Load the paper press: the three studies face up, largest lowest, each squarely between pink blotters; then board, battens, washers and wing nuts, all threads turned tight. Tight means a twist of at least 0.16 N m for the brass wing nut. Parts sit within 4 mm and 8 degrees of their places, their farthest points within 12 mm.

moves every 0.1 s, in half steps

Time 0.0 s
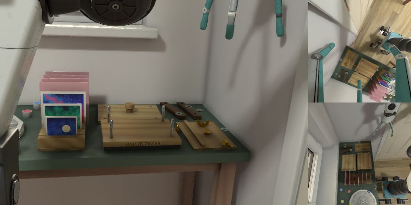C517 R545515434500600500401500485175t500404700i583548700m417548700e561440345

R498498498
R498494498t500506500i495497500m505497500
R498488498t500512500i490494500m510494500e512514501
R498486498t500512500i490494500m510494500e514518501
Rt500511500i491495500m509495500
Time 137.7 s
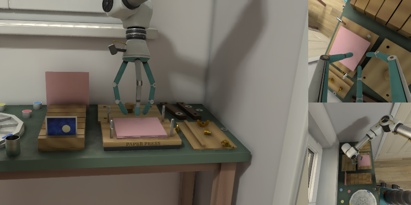C517 R492580484505596471483529594050t500468699i527516699m473515699e528470432

R500514494
R501514492500498498500
R499510492
R499504492
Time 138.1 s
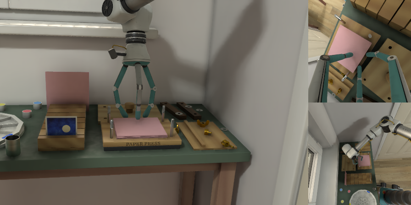C517 R493583483506596471482529594050t500468699i527516699m473515699e527471432

R499500490
hold
R499496492
R498496496
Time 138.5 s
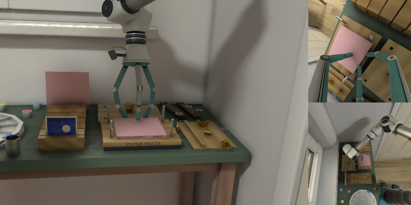C517 R493583482506596471482529594050t500468699i527516699m473515699e528471431

R498490502
R497482508
R497476508
R498474504
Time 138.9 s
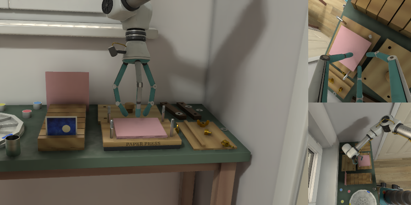C517 R493581483506596471482529594050t500468699i527516699m473515699e528471431

hold
R498488500
hold
hold
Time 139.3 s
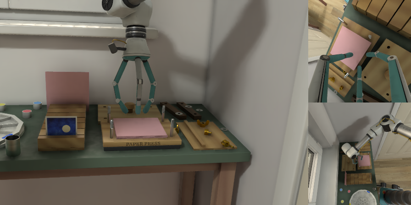C517 R492579484506596471482529594050t500468699i527516699m473515699e528470431

hold
R492484493t500502500i498499500m502499500
R485466487t500508500i494496500m507497500
R470436476504502500500t500512500i490494500m510495500
R453416460508502501500t500510500i491495500m509495500
